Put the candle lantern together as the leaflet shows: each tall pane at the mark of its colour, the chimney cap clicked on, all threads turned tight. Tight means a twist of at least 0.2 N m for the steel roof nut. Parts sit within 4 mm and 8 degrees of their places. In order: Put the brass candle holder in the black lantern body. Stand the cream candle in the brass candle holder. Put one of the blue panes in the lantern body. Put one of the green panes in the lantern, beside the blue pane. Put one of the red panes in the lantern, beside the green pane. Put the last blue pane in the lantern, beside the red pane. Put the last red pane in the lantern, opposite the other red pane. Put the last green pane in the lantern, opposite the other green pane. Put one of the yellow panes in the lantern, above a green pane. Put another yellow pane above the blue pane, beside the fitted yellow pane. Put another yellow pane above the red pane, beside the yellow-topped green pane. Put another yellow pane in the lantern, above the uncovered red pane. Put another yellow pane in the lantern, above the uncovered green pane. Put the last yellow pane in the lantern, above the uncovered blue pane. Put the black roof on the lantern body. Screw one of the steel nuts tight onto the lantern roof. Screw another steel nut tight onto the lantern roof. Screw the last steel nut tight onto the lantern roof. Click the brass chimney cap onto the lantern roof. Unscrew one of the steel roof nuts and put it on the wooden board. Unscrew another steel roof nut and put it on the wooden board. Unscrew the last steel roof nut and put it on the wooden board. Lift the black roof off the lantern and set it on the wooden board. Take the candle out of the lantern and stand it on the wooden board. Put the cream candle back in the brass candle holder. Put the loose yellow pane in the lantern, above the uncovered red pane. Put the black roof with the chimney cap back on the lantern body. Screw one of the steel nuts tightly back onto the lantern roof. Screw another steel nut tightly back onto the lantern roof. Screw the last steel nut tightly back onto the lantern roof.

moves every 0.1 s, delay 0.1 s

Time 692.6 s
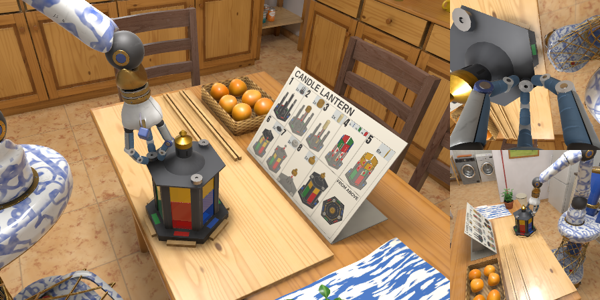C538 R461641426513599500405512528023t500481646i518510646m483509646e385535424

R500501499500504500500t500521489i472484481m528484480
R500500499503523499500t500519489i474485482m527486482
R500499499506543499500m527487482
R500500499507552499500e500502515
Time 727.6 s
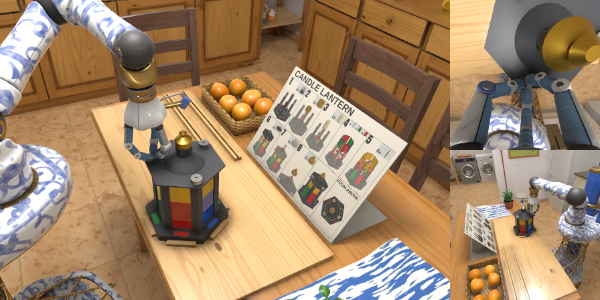C538 R461641426504600501483501402012t500489642i516500644m489511644e402576483

R500503500500516500500e504511504
R500503500500516500500t500515491i469492480m524479480
R501503500500512500500m522479481
R501503499501508500500t500514492i469495481m520479482
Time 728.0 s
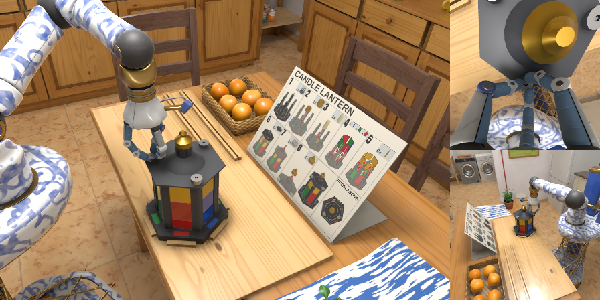C538 R460641427503600500460502408014t500489642i518498644m492514643e403580485

R501503499500506500500t500513493i470496483m518479483
R502503499500506500500i471497483m517479484
R502503499500506500500t500512493i471497484m516480485
R502503498500506501500t500511494i472498485m515480486
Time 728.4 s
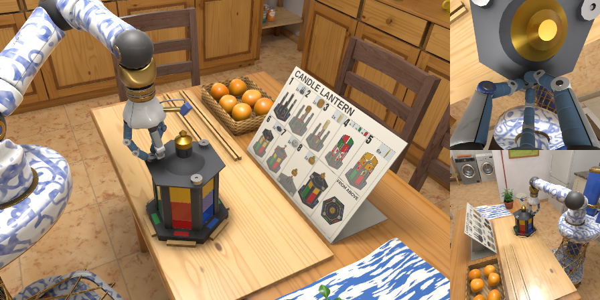C538 R460641427504600501452503412014t500489642i519497644m494515643e403581485

R502503498500506501500
R502503498499506500500t500510495i473498486m514481487
R502503498499506500500i473499486
R502503498500506500500i473499487m513481488
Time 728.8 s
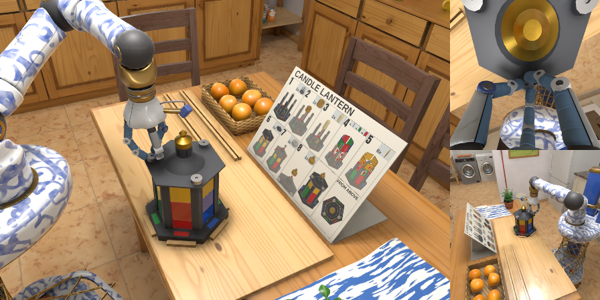C538 R460641427503600501445503417015t500489642i519497644m494515643e403581485

R501500499500498500500
hold
hold
hold
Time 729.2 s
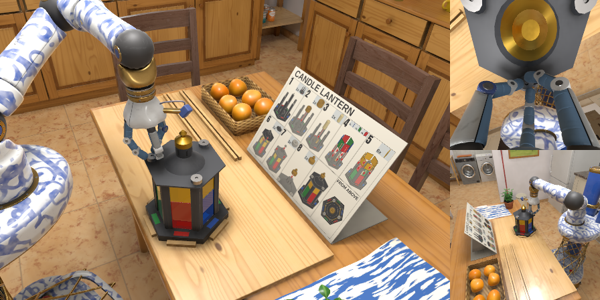C538 R460640427503600501445503416014t500489642i518497644m494514643e403581485

hold
Rt500509495i476498487m513484488
Rt500501499i484502493m505489494
Rt500492503i496509500m493496501
Rt500488504i503512502m487499503
R501500500t500486505i503514503m485500504
Rt500490503i504513503m486499504
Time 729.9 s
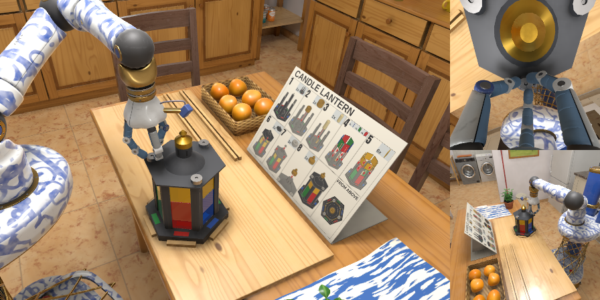C538 R461640427503600501445503417022t500481645i519503644m487513645e403581485

Rt500497501i503510502m493499501
Rt500501500i500503501m499499500
hold
Ri498498500
R500499500
